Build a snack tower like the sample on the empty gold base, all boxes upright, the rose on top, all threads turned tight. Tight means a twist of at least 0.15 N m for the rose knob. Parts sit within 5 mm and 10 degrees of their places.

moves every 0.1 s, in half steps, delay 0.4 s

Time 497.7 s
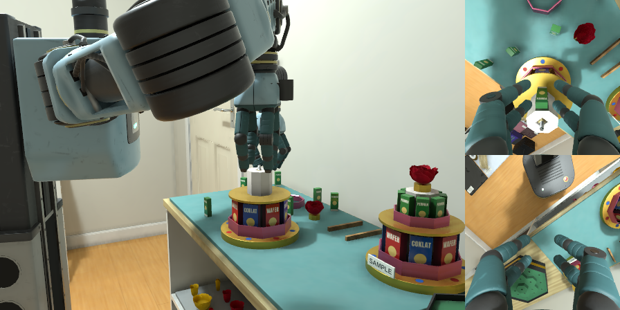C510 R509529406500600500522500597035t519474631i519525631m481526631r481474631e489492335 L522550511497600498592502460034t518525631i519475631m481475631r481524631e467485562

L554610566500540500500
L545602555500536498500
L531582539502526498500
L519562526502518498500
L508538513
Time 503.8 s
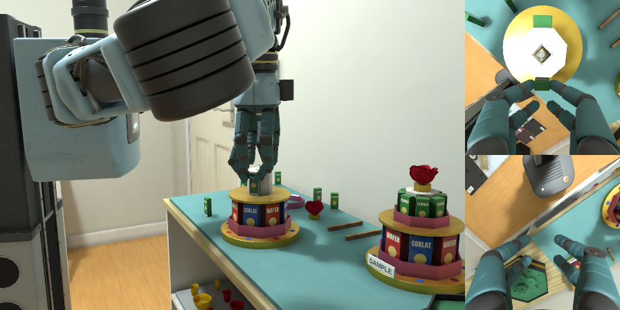C510 R509529406500600500522500597035t519474631i519525631m481526631r481474631e489492335 L510553482500600504593501463019t518517631i519482631m481487630r481515630e480477547

Lt500504500i500495500m500494501r500506501
Lt500507500i500493500m500490501r500508501
Li500495500m500491501r500507501
Lm500493501
Lm500496500r500503500
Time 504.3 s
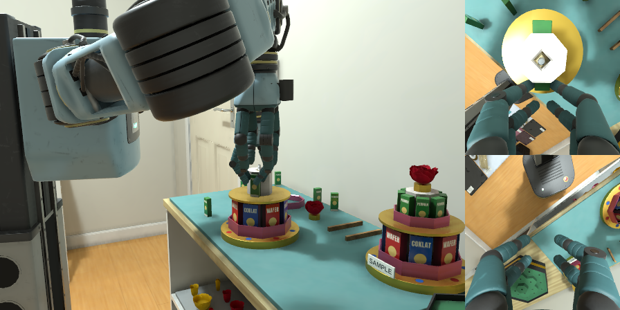C510 R509529406500600500522500597035t519474631i519525631m481526631r481474631e489492335 L511554483500600504593501463022t518518631i519480631m481486630r481516630e480478548

Lm500497500r500502500
hold
Lr500501500
hold
hold
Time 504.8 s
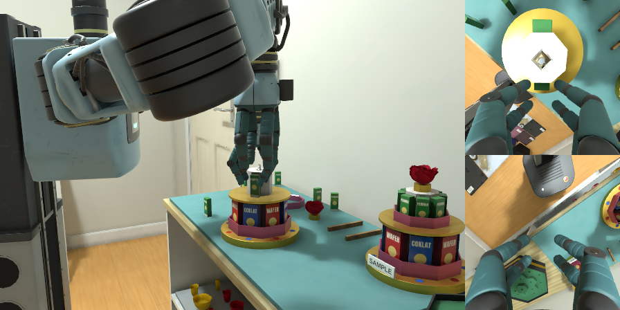C510 R509529406500600500522500597035t519474631i519525631m481526631r481474631e489492335 L511555483500600504593501463034t518525631i519475631m481475631r481525631e480478548

L496488499
L493474493498500500500
L490454487496500500500
L488440481492502501500
L488438485
L491446491
L496458499
L498470500
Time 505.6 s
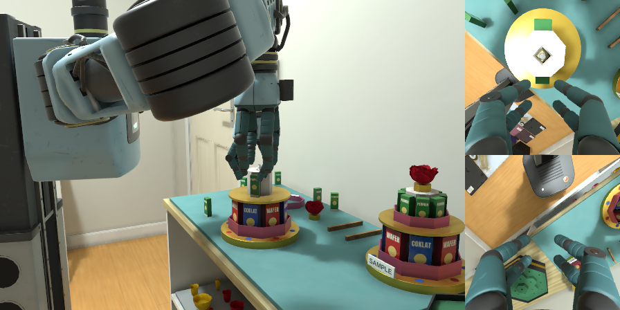C510 R509529406500600500522500597035t519474631i519525631m481526631r481474631e489492335 L510550482500600503593501463034t518525631i519475631m481475631r481525631e479476548

hold
L498492500
hold
hold
hold
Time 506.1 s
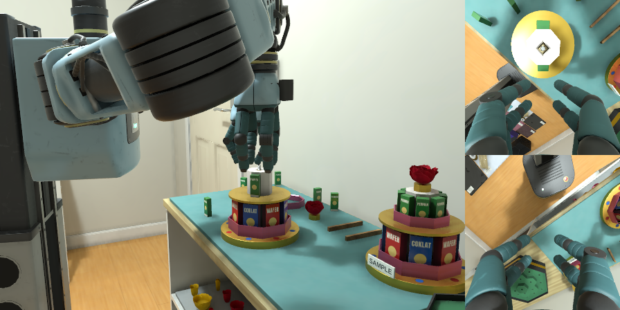C510 R509529406500600500522500597035t519474631i519525631m481526631r481474631e489492335 L509541480500600500593500463034t518525631i519475631m481475631r481525631e477473549

B499503497
B494512490
B488526478
B482539467
B479549459
B476556455
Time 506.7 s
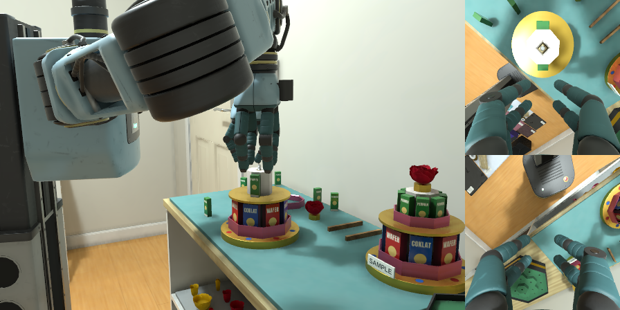C510 R509529406500600500523500597035t519474631i519525631m481526631r481474631e488492335 L509540480500600501593500462034t518525631i519475631m481475631r481525631e477473549

B475558453
B476555454
B479549458
B483539466
B488527477
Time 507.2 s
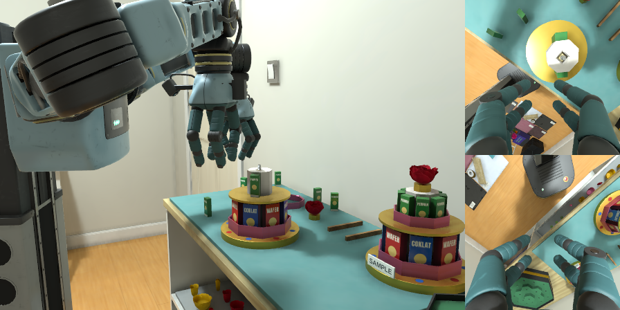C510 R490528417500600500535500594035t519474631i519525631m481526631r481474631e464492347 L500540491500600500587500450034t518525631i519475631m481475631r481525631e477473561

B494513489
hold
hold
hold
hold
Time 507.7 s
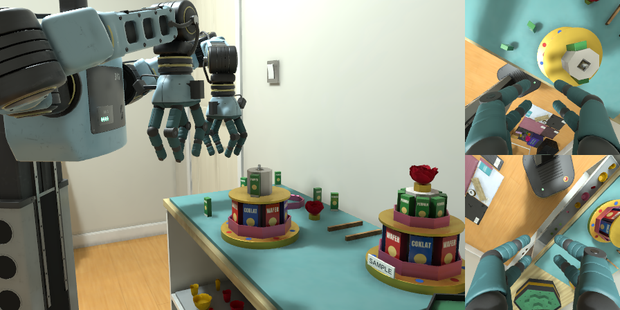C510 R474528429500600500547500589035t519474631i519525631m481526631r481474631e438492363 L494540501500600500580500440034t518525631i519475631m481475631r481525631e480473573

R495496507
hold
hold
hold
hold
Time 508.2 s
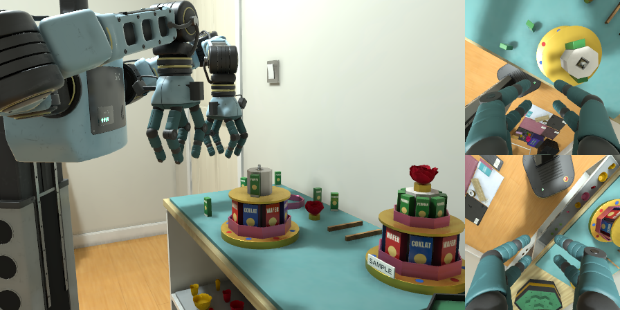C510 R475529427500600500547500588035t519474631i519525631m481526631r481474631e437492364 L494540499500600501580500440034t518525631i519475631m481475631r481525631e480473574

hold
hold
L501488506500502500500
L504480514500506500500
L514490533500514500500
L525510553500524500500
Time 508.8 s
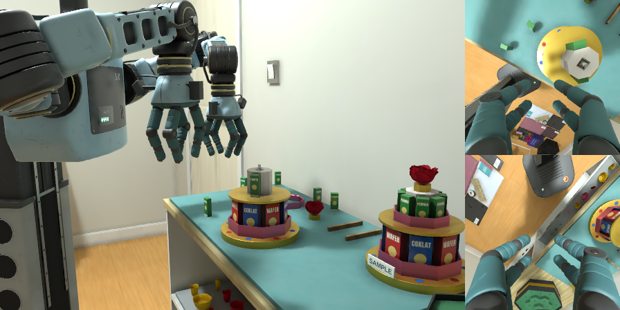C510 R475528428500600500547500588035t519474631i519525631m481526631r481474631e437492364 L494540500500600500580500440034t518525631i519475631m481475631r481525631e480473574

L535544574500532500500
L543568585500538500500
L543588589500540500500
L543594589500542498500
L543598589500542498500
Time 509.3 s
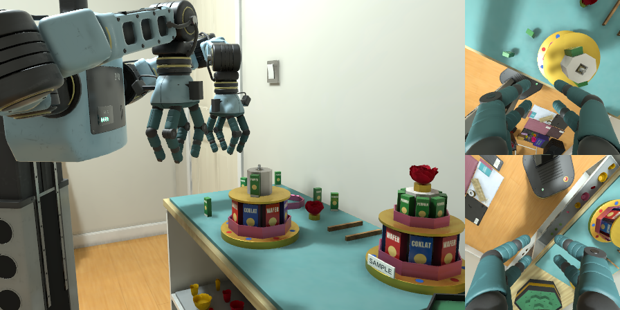C510 R474528428500600500547500588035t519474631i519525631m481526631r481474631e437492364 L496540505500600500575500433034t518525631i519475631m481475631r481525631e478474578

L541598588500542498500e475544541
L536590578500538498500
L530580565500532498500
L522564546502524500500
L514548531502516500500
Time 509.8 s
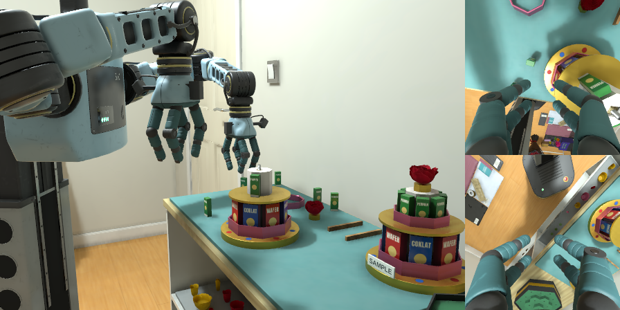C510 R475528428500600500547500588035t519474631i519525631m481526631r481474631e437492364 L506557523500600500553500415034t518525631i519475631m481475631r481525631e474485589

L506530517
hold
L500504502500500498500
hold
hold
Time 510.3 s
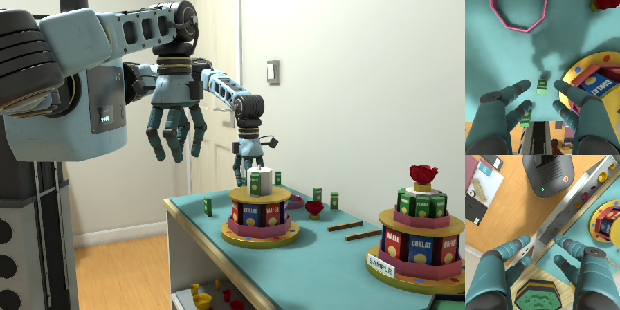C510 R475528428500600500547500588035t519474631i519525631m481526631r481474631e437492364 L511571534499600500536500407034t518525631i519475631m481475631r481525631e471491594

hold
L498514498500504500500
L498528496500508500500
L498538496
L500540498t500499500i500501500
L498534500t500496499i500506499m500506499r500495499
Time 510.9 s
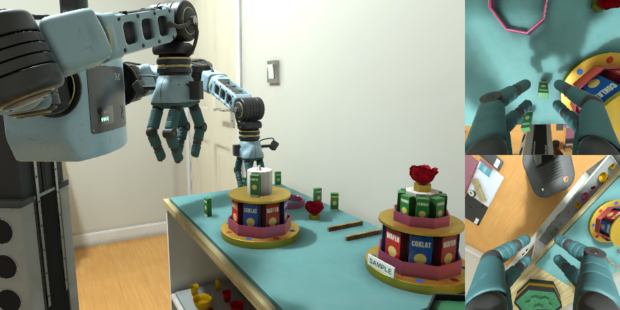C510 R475528428500600500547500588035t519474631i519525631m481526631r481474631e437492364 L511572534500600500536500407034t518525631i519475631m481475631r481525631e471492594

L498526500t500495500i500505500m500505500r500496500
Lt500495500i500505500r500496500
L498506500t500495500i500504500m500504500r500496500
Lt500496500i500505500m500504500r500496500
Lm500504500r500496500
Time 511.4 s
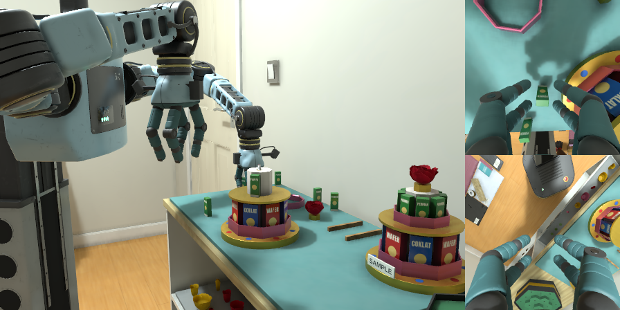C510 R475528428500600500547500588035t519474631i519525631m481526631r481474631e437492364 L511579534500600500532500405032t518524631i519476631m481476631r481524631e472494592

Lt500497499i500504499m500504499r500496499
L498498500t500494498i500508497m500509497r500492497
L498490500t500493497i500511496m500512496r500488496
L500478498500502498500i500508497m500511496r500489496
L507448495500510498500t500505502i500495503m500501501r500499501
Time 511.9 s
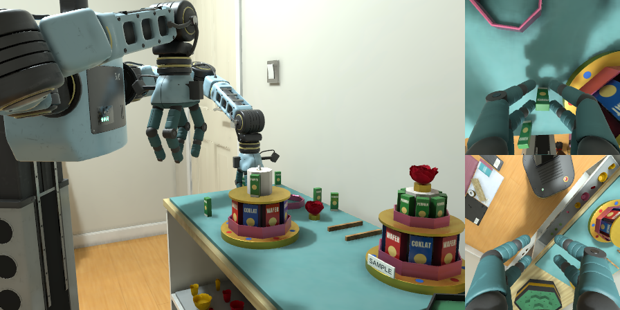C510 R475528428500600500547500588035t519474631i519525631m481526631r481474631e437492364 L511581534500600500532500405017t518517631i519483631m481482631r481518631e473495592

L517418488500520500500t500506503i500492503r500499501e501468494
L539396473500530500500r500498501e515458476
L563388458500538500500i500496501r500497500
L587398441500544500500r500496500
L600410427500546500500m500503499r500496499
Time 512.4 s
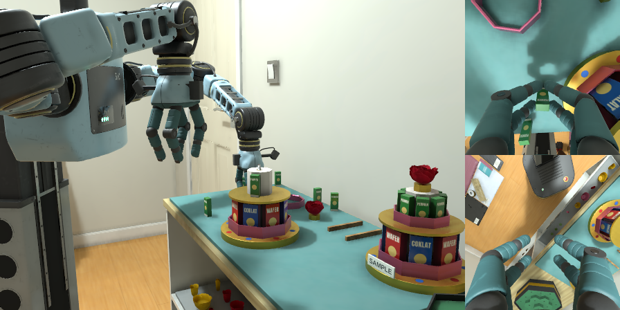C510 R475528428500600500547500588035t519474631i519525631m481526631r481474631e437492364 L512578533500600500531500405003t518511629i519492628m481483631r481517631e472494593

L592420408500546500500
L573426390500546500500m500504499
L539434372500548498500m500504498
L510444364500546498500r500496498
L492464370500542498500m500505498
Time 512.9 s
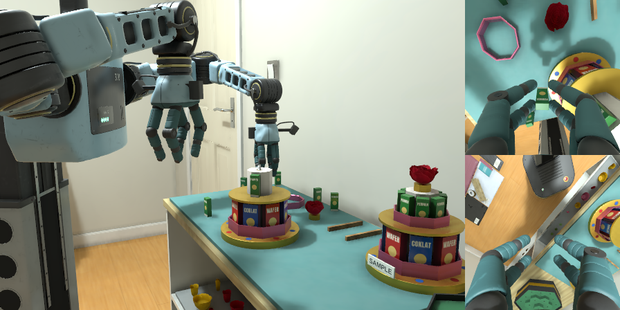C510 R475528428500600500547500588035t519474631i519525631m481526631r481474631e437492364 L527557524500600500503500400015t518516631i519484631m481482632r481517632e481486580

L486484387498536498500r500495498e521492409
L488508419498526498500e514502434
L492522449498516498500m500505498
L495522476m500506498
hold
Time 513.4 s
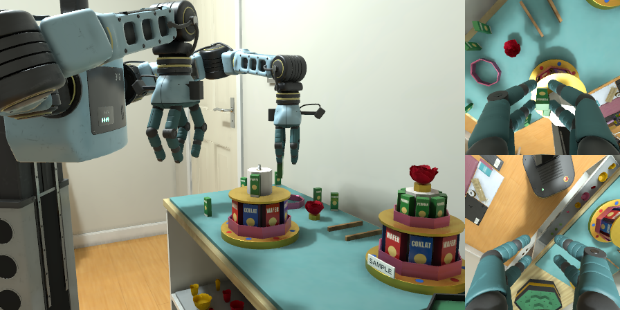C510 R474528428500600500547500588035t519474631i519525631m481526631r481474631e437492364 L534545499500600501472501404015t518516631i519484631m481482631r481517631e489483558

Lr500494498
L498500502500500500500
L498500502m500506498
Lm500507498
hold
